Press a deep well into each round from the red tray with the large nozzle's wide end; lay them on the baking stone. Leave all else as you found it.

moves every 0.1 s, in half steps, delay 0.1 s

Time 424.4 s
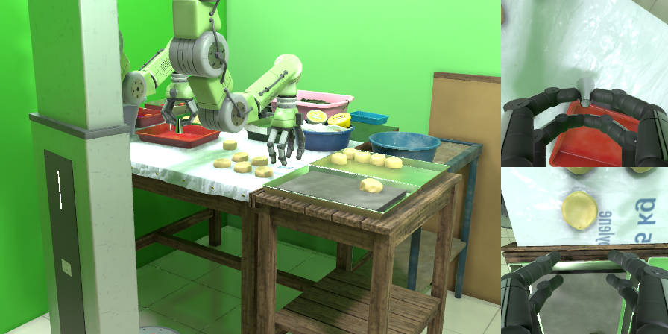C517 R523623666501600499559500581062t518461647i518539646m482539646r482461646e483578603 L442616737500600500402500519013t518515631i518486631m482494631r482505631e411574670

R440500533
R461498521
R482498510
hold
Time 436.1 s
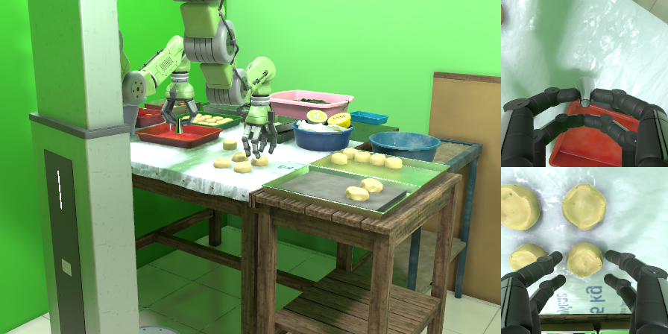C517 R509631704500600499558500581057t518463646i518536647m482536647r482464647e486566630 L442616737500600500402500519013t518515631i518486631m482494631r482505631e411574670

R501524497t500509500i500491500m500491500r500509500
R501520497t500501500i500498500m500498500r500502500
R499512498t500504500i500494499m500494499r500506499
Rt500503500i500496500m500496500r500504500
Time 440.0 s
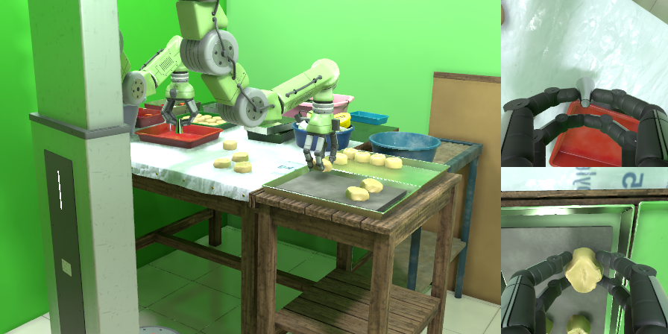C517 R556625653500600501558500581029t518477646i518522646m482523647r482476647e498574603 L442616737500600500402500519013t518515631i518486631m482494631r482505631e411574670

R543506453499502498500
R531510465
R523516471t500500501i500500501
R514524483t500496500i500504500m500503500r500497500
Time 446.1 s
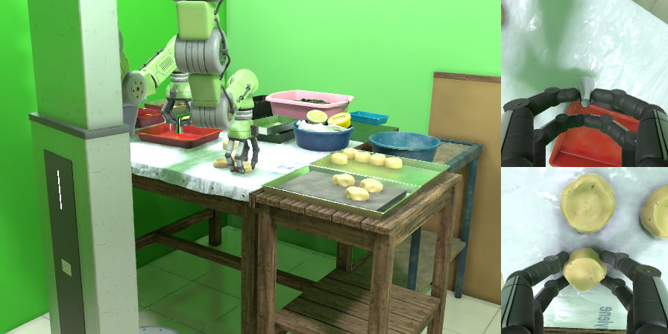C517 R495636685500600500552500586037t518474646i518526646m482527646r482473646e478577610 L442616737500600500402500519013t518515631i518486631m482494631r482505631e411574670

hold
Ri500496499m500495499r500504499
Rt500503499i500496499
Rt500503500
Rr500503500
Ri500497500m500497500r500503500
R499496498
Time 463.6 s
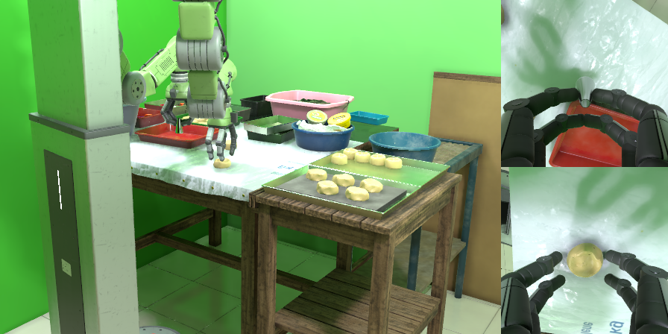C517 R479632697500600500538500593054t518465646i518535646m482535646r482465646e474573620 L442616737500600500402500519013t518515631i518486631m482494631r482505631e411574670

R501524497t500507500i500495500m500495500r500507500
R499520498t500510500i500495500m500490500r500510500
R499512498t500505500i500495500m500495500r500505500
Rt500504500i500495500m500495500r500505500
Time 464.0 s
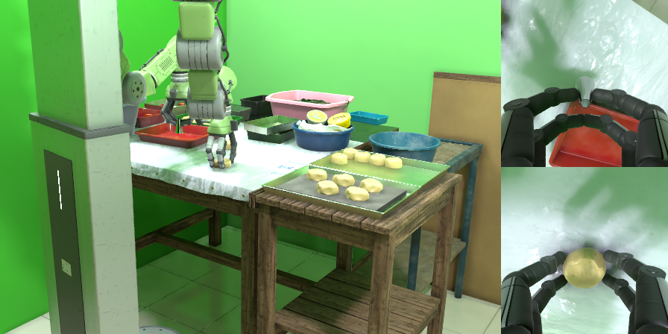C517 R479636697500600500538500593044t518472647i518531646m482530646r482471646e474574620 L442616737500600500402500519013t518515631i518486631m482494631r482505631e411574670

Rt500503500i500495500m500496500
Rt500501500i500499500m500498500r500501500
Rt500504499i500495499m500494499r500506499
Rt500504499m500494499
hold
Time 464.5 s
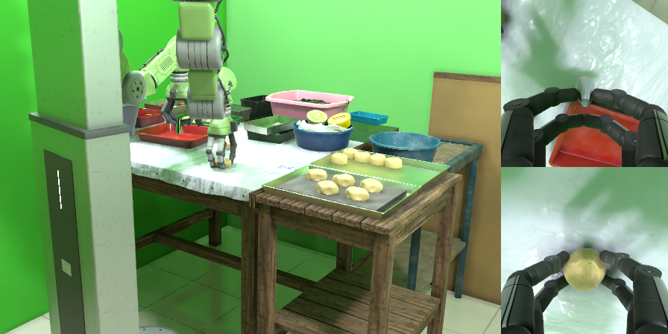C517 R479636697500600500538500593036t518475646i518526646m482527646r482474646e474574620 L442616737500600500402500519013t518515631i518486631m482494631r482505631e411574670

Ri500496499m500495499r500505499
Rt500503499
hold
Ri500497500m500496500
Rt500502500r500503500
hold
R500498496r500503500
R500484496r500502500
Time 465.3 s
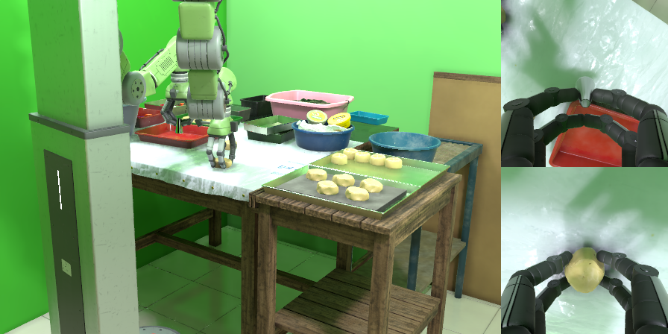C517 R479636697500600500538500593030t518478646i518524646m482523646r482477646e474574620 L442616737500600500402500519013t518515631i518486631m482494631r482505631e411574670

R501470497i500499500m500498500
R501462497t500501500m500499500r500501500
R501466497
R499478498i500499500
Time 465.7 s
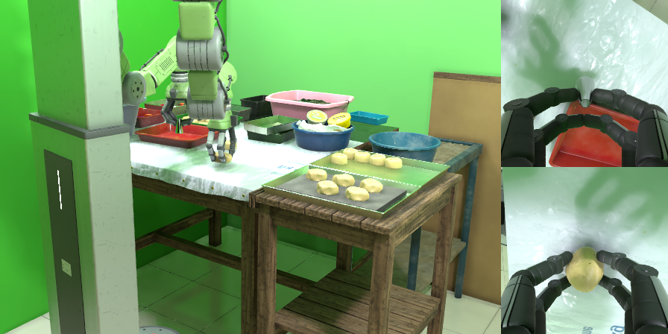C517 R479630697500600500538500593030t518478646i518524646m482523646r482477646e474574620 L442616737500600500402500519013t518515631i518486631m482494631r482505631e411574670

R499490498i500500501m500499500r500501500
Rm500500499
Rm500500499
Ri500499499m500499500
R503498496
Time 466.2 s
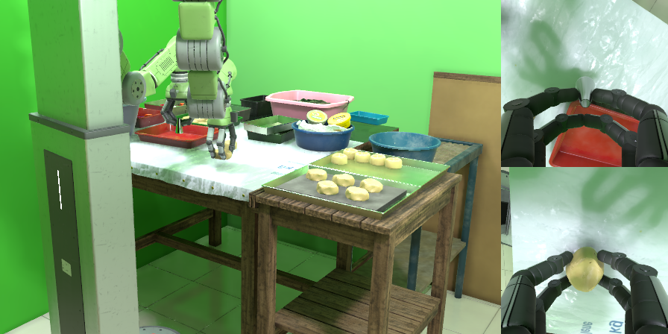C517 R479629697500600500538500593031t518478646i518524647m482524646r482477646e474573620 L442616737500600500402500519013t518515631i518486631m482494631r482505631e411574670

R508488489m500499500r500501500
R520480478r500501500
R541482454500504500500r500501500
R560488435500508500500r500500499
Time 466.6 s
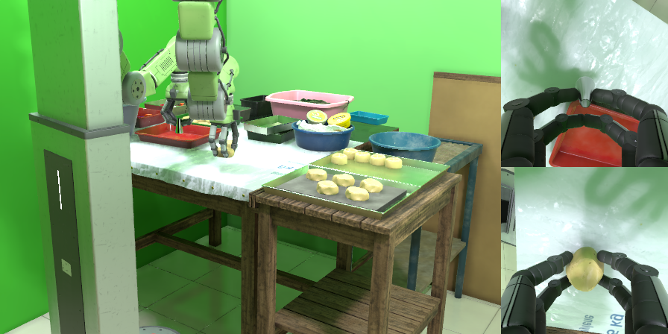C517 R483626692500600500539500592031t518478646i518524646m482524646r482477647e475575616 L442616737500600500402500519013t518515631i518486631m482494631r482505631e411574670

R571494422498510501500r500500499
R576498419498510501500
R578500418499510498500
R577502416499510498500
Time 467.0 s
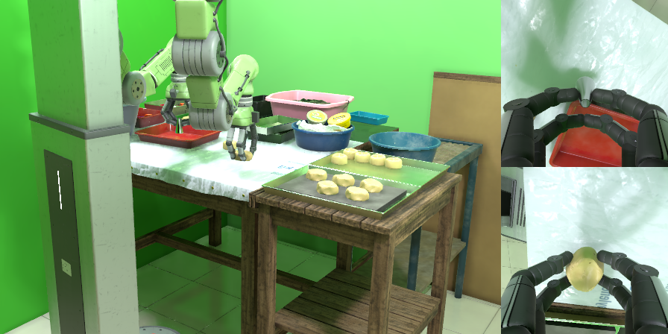C517 R499625676499600501545499589031t518478646i518524646m482524646r482477646e477578603 L442616737500600500402500519013t518515631i518486631m482494631r482505631e411574670

R577500416497510499500
R577500416497510499500
R578500418499510498500
R578502418499510498500
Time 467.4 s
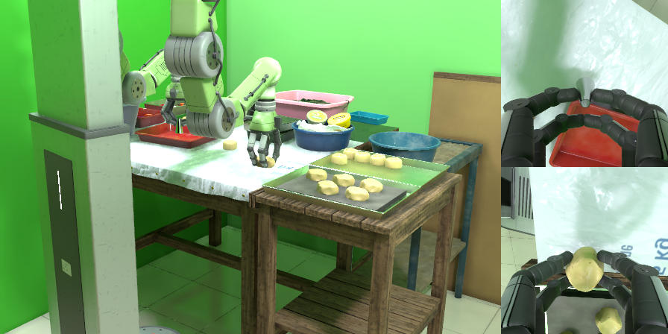C517 R516625658499600501552499586031t518478646i518524646m482524646r482476646e478580593 L442616737500600500402500519013t518515631i518486631m482494631r482505631e411574670

R576502419497508499500
R572502424497508499500
R559502438499508498500
R542506452499508498500
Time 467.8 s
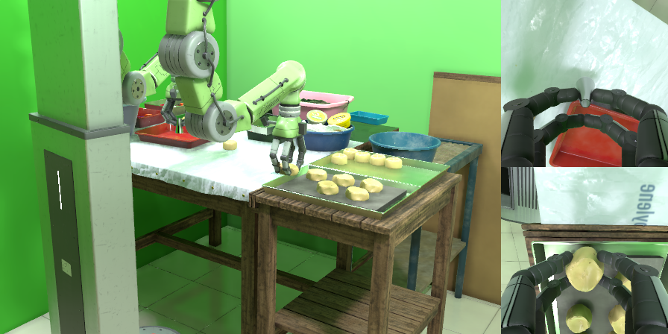C517 R530625643499600501557500582031t518478646i518524646m482524646r482476646e478580589 L442616737500600500402500519013t518515631i518486631m482494631r482505631e411574670

R531512465
R524518473t500500501r500500501
R515524482t500496501i500503501m500503501r500497501
R507526492t500489501i500509501m500510501r500491501
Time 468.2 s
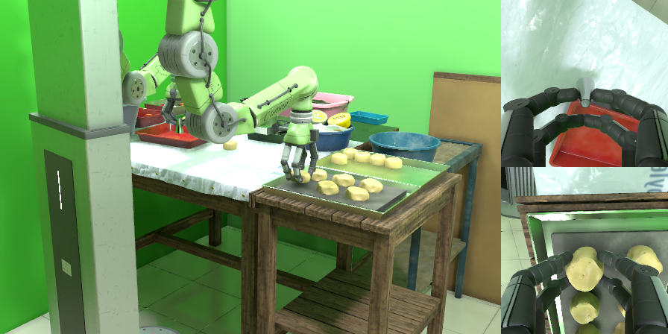C517 R536629637499600500559500581032t518477647i518525646m482524646r482476646e478580588 L442616737500600500402500519013t518515631i518486631m482494631r482505631e411574670

R501516497t500486500i500513500m500513500r500487500
R499504498t500488500m500511500r500488500
hold
R499500498i500503500m500503500 Lt500493497
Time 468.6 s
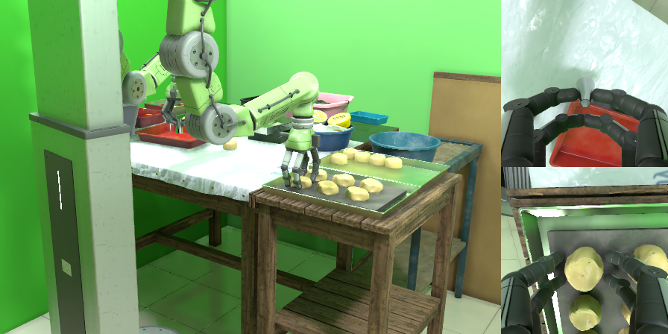C517 R536632637500600500559500581058t518463647i518537647m482536647r482463647e478581588 L442616737500600500402500519013t518515631i518486631m482494631r482505631e411574670

R499498498r500499500
R499484498
R502466499
R513446495e518496513
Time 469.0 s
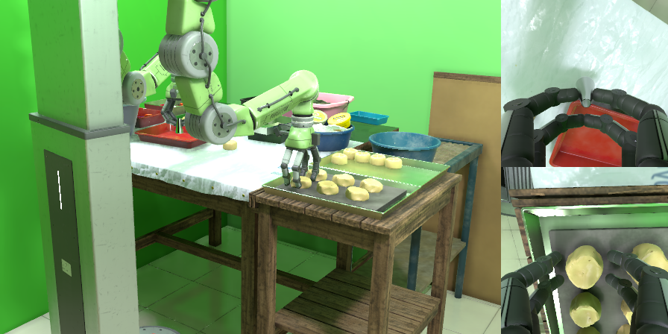C517 R536628637500600500559500581060t518462647i518538647m482538647r482462647e478580588 L442616737500600500402500519013t518515631i518486631m482494631r482505631e411574670

R531434490e531494519
R559438483
R583452477
R595464473
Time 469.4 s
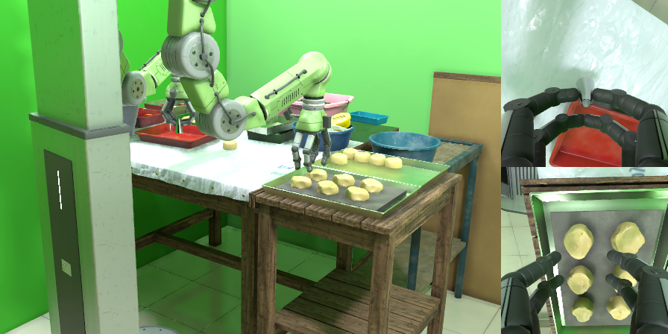C517 R548616634500600501559500581060t518462647i518538647m482538647r482462647e487578592 L442616737500600500402500519013t518515631i518486631m482494631r482505631e411574670

R596474472
R592480472
R584484474
R563488481
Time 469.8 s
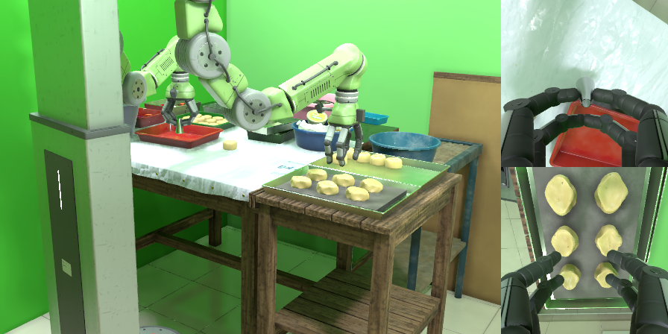C517 R568612628499600500559500581060t518462647i518538647m482538647r482462647e502573596 L443616737500600500402500519013t518515631i518486631m482494631r482505631e411574670

R539492488
R517496493
hold
hold
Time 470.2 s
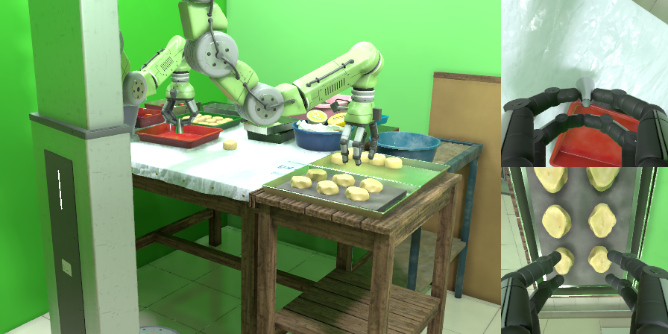C517 R573611626500600500559500581060t518462647i518538647m482538647r482462647e506571597 L442616737500600500402500519013t518515631i518486631m482494631r482505631e411574670

hold
hold
hold
B500497496
B500489485
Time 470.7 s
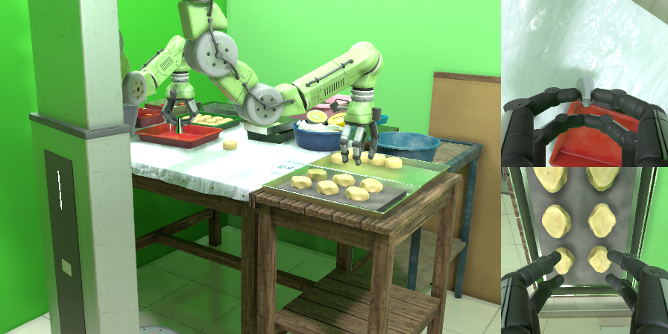C517 R573611626500600500559500581060t518462647i518538647m482538647r482462647e506571596 L443616737500600500402500519013t518515631i518486631m482494631r482505631e411574670

B499478470
Lt500492495 B498468455
B497459442
B496452434
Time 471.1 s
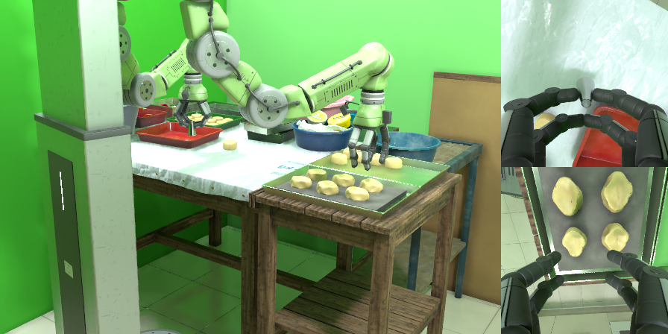C517 R581611604500600500567500575060t518462647i518538647m482538647r482462647e512571576 L462616727500600500404500529013t518515631i518486631m482494631r482505631e427574661

B496449430
B496450430
B496454434
B496459443
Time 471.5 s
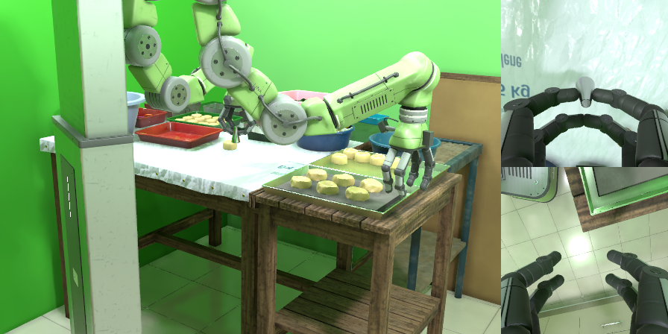C517 R591612547500600501582500557060t518462647i518538647m482538647r482462647e517571542 L504616694499600500413499550013t518515631i518486631m482494631r482505631e451574642

B497468455
B499478469
B500490485
hold
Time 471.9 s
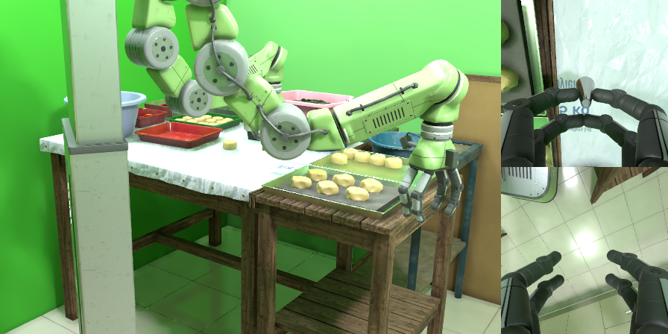C517 R591611523500600501587500549060t518462647i518538647m482538647r482462647e517571525 L518615678500600501419499558013t518515631i518486631m482494631r482505631e462574631

hold
L497500504499500498500
hold
hold
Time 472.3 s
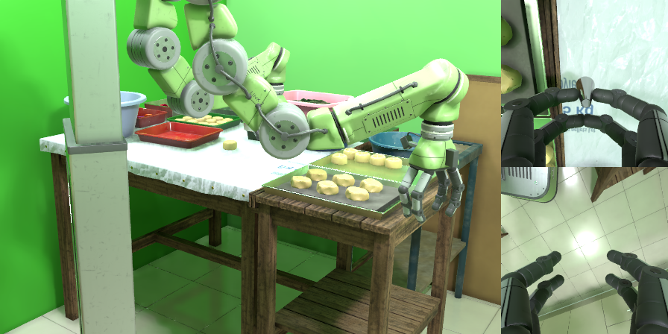C517 R591611524500600500587500549060t518462647i518538647m482538647r482462647e517571525 L518616679500600500419500558013t518515631i518486631m482494631r482505631e461574631

hold
hold
hold
hold
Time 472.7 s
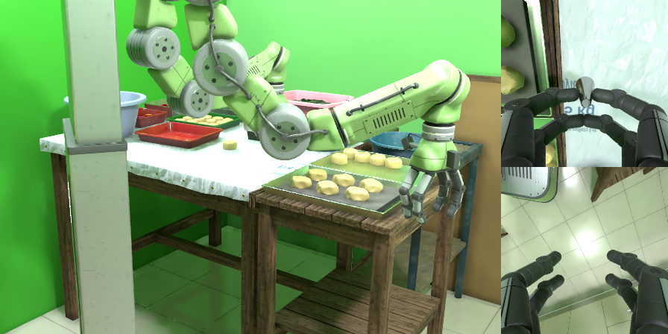C517 R591611523500600500587500549060t518462647i518538647m482538647r482462647e517571525 L518616678500600500419500558013t518515631i518486631m482494631r482505631e461574631

L504500486500496500500
L514500467500490500500
L525502445500482500500
L534504429500476500500
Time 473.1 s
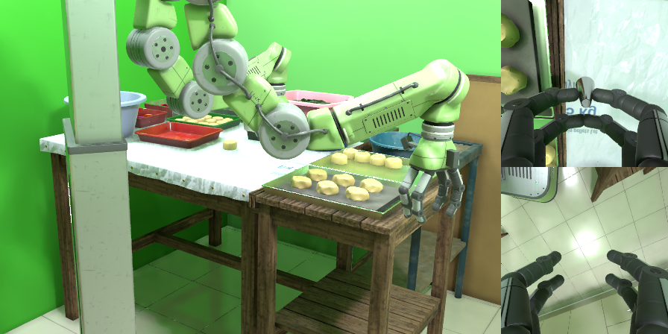C517 R591611524500600500587500549060t518462647i518538647m482538647r482462647e517571525 L520616674500600500416500554013t518515631i518486631m482494631r482505631e461575629

L539506417500472500500
L541506413499468498500
L536506421497466499500
L532506430497468499500
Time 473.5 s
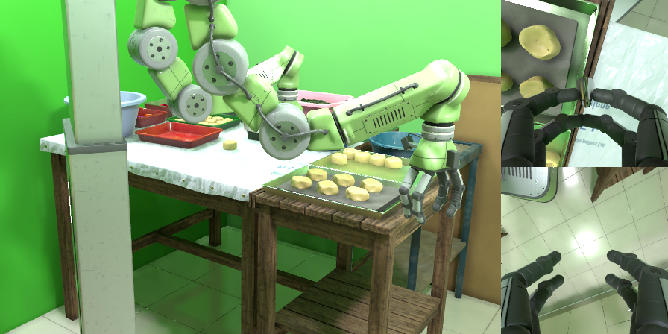C517 R591611524500600500587500549060t518462647i518538647m482538647r482462647e517571525 L529618657500600501406500534013t518515631i518486631m482494631r482505631e462577625

L529506436497476499500
L526508440499486498500
L522510453499494498500
L515512469
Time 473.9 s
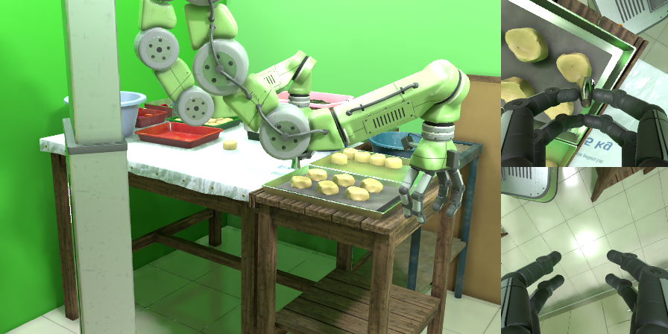C517 R591611524500600500587500549060t518462647i518538647m482538647r482462647e517571525 L536620642500600500402500519013t518515631i518486631m482494631r482505631e464578623

L506506485
hold
hold
L498500501
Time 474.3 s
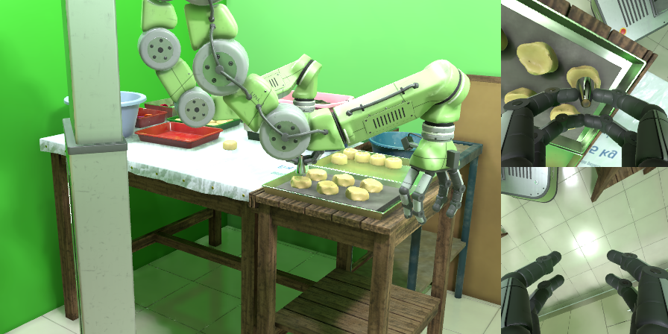C517 R591611524500600500587500549060t518462647i518538647m482538647r482462647e517571525 L537621640500600500402500519013t518515631i518486631m482494631r482505631e464578623

hold
L497502499
L498512496
L500524496
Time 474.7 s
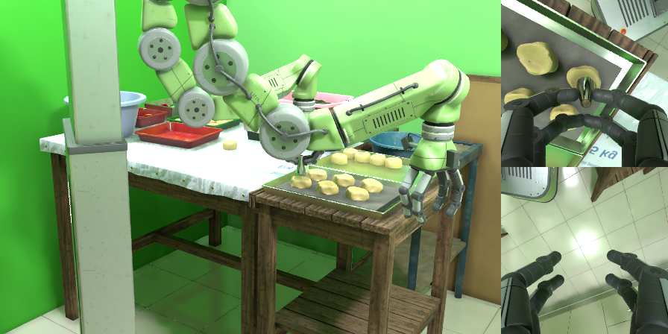C517 R591611524500600500587500549060t518462647i518538647m482538647r482462647e517571525 L537621640500600500402500519013t518515631i518486631m482494631r482505631e464578623

L500528496i500512493
L499526498
L500524500
L498522501
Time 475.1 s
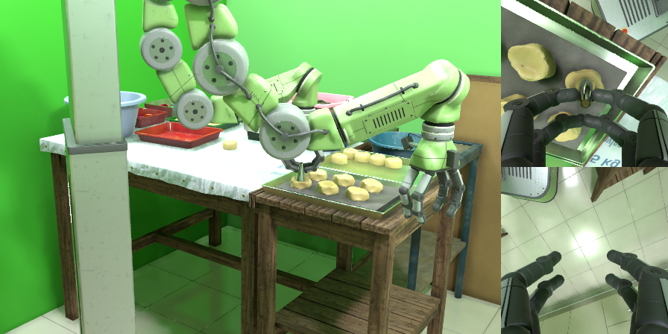C517 R591611524500600500587500549060t518462647i518538647m482538647r482462647e517571525 L538627639500600500402500519013t518515631i518486631m482494631r482505631e464579623

L496518500
hold
hold
hold
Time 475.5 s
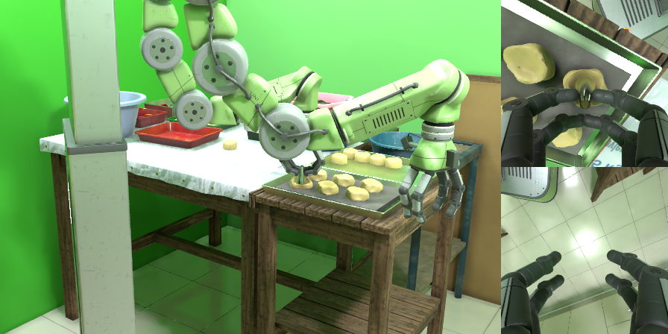C517 R591611524500600500587500549060t518462647i518538647m482538647r482462647e517571525 L538629639500600499402501519014t518515630i518485630m482494631r482505631e463580623

hold
L496504500
L496492500
L496478500
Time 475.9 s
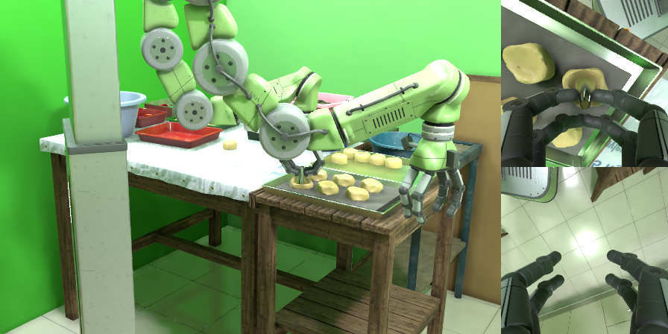C517 R591611524500600500587500549060t518462647i518538647m482538647r482462647e517571525 L537628639500600499402500519013t518515631i518486630m482494631r482505631e463580623

L501462497
L510456492
L531468478
L550484463
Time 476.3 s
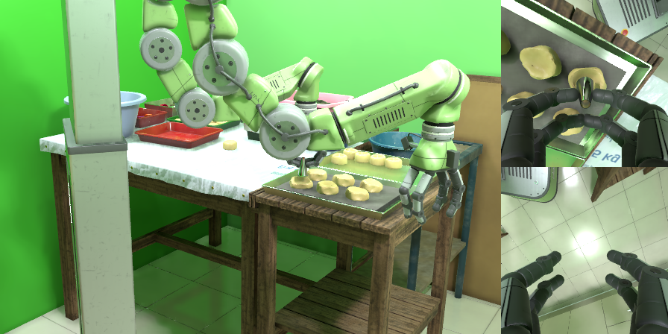C517 R591611524500600500587500549060t518462647i518538647m482538647r482462647e517571525 L541621637501600500402501519013t518515631i518486630m482494631r482505631e467578623

L560496455
L558500456
L543500467
L527498478
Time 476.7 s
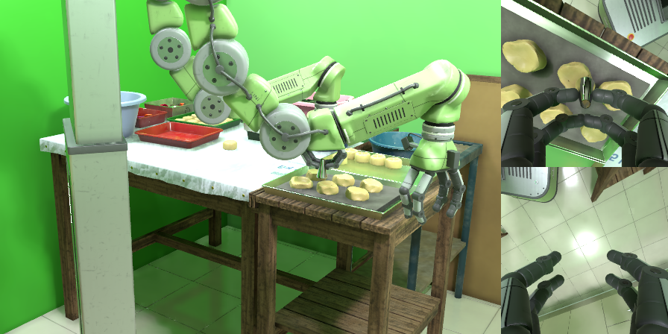C517 R591611524500600500587500549060t518462647i518538647m482538647r482462647e517571525 L553621628500600500402499519013t518515631i518486630m482494631r482505631e478575622

L510498490
hold
hold
hold
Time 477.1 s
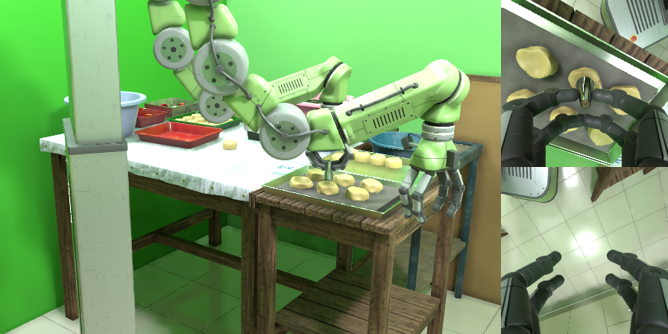C517 R591611524500600500587500549060t518462647i518538647m482538647r482462647e517571525 L554621627500600500402500519013t518515631i518486630m482494631r482505631e479575621

hold
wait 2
L497500504
hold
hold
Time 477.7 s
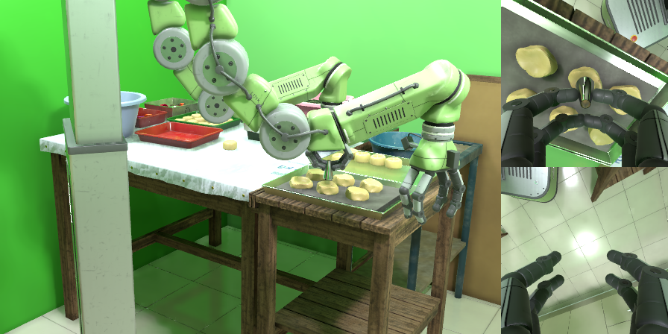C517 R591611524500600500587500549060t518462647i518538647m482538647r482462647e517571525 L554621627500600500402500519013t518515631i518486630m482494631r482505631e479575622

hold
L497512499
L497526499
L497530499
L498524501
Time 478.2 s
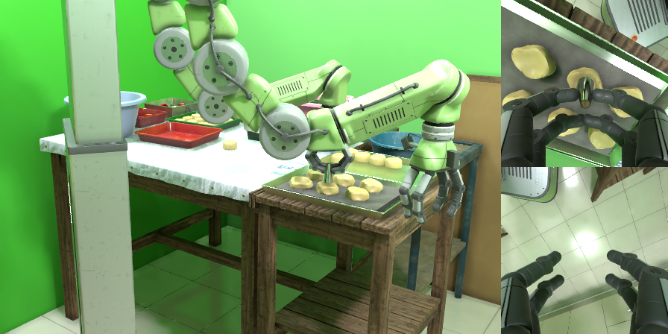C517 R591611524500600500587500549060t518462647i518538647m482538647r482462647e517571525 L554625627500600500402500519013t518515631i518486630m482494631r482505631e478576622

L498524501
L497522499i500512495
L496518500
hold
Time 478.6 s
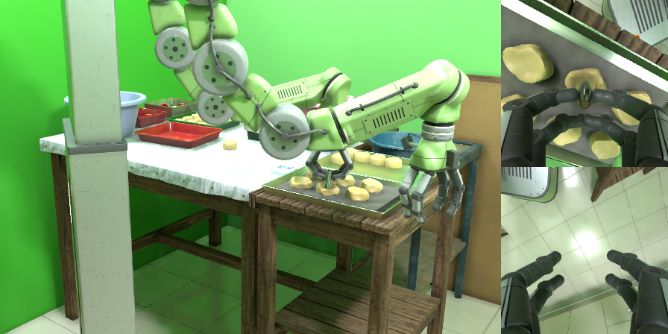C517 R591611523500600500587500549060t518462647i518538647m482538647r482462647e517571525 L555628627500600499402501519014t518515630i518485630m482494631r482505631e478576622

hold
hold
hold
L494506501
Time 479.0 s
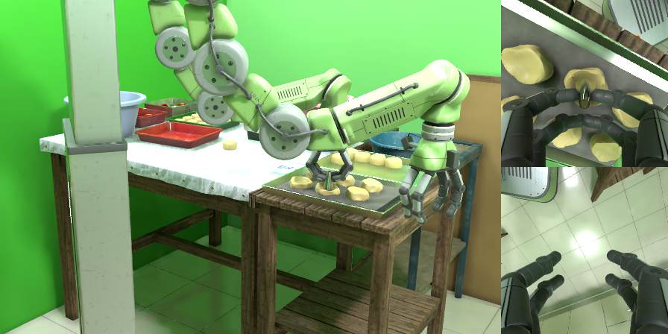C517 R591611524500600500587500549060t518462647i518538647m482538647r482462647e517571525 L555629627500600499402501519014t518515630i518485630m482494631r482505631e478576622

L494494501
L496478500
L501464497
L511458491
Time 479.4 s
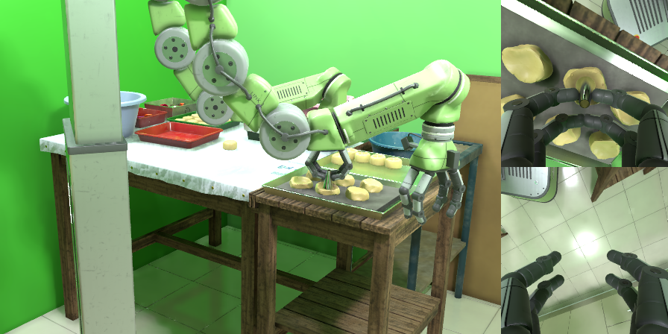C517 R591611524500600500587500549060t518462647i518538647m482538647r482462647e517571525 L555626627500600500402500519013t518515631i518486631m482494631r482505631e479576621

L531468478
L553482464
L564494458
L561500457
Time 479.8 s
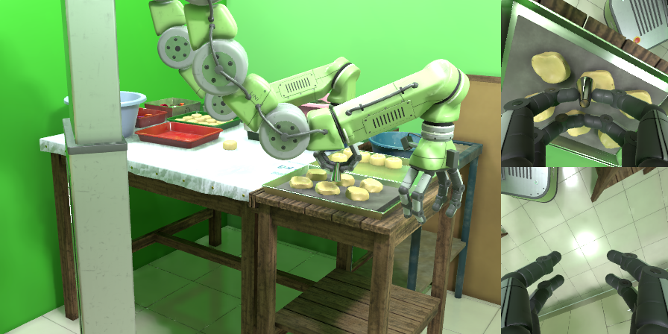C517 R591611524500600500587500549060t518462647i518538647m482538647r482462647e517571525 L565620620500600500402500519013t518515631i518486631m482494631r482505631e489571620

L546500468
L530498479
L511498491
hold
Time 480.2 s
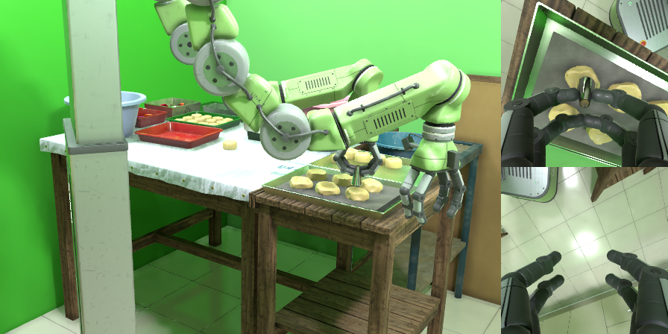C517 R591611524500600500587500549060t518462647i518538647m482538647r482462647e517571525 L572621615500600500402500519013t518515631i518486631m482494631r482505631e496567618

hold
hold
L499512503i500513493
L499526503
